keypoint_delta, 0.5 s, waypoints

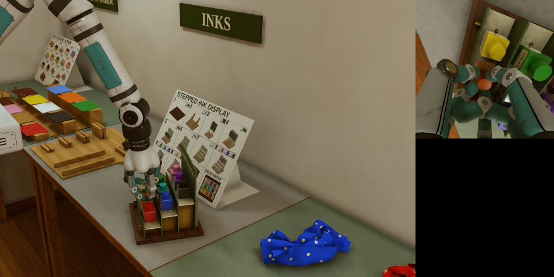R -173 656 1165, 8 100 4, 93 -6 -35, 25, tips 0 -25 146, 15 -5 148, -12 -17 93, -9 13 148, -16 -5 147. Base. Camera 1617, 0 38 92, 100 0 0

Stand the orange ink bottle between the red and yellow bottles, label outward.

R500506500506500498497500501t500500500i502499499m500500500r500500498l497498499 B500500500
